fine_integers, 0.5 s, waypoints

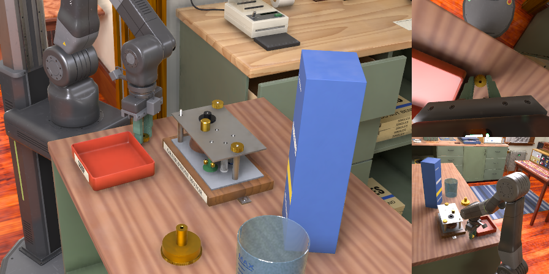R 411 -71 17, 0 0 -100, -13 99 0, 27. Base. Camera 1363 -1047 850, -52 68 -52, 78 63 3
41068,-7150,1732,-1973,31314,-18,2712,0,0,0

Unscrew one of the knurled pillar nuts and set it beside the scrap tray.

41125,-7051,1645,-2019,31299,-15,4212,-1,1,0
